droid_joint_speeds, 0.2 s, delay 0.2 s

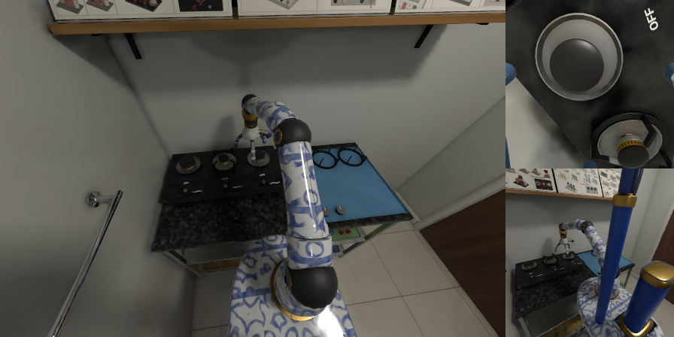R joints 4 53 21 58 -18 71 -105, 661 63 158, 1 -1 -100, -50 86 -1, 142, tips 0 -88 143, 76 44 143, -77 44 143. Torso joints 580. Base. Camera 17 141 761, 64 -9 -76, -13 -99 0

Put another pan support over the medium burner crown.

[0.02, 0.01, 0.00, -0.02, 0.00, 0.01, -0.02, 0.00, 0.000, 0.000, 0.000, 0.000, 0.000, 0.000, 0.000, 0.000, 0.000, 0.000, 0.000, 0.000, 0.00]
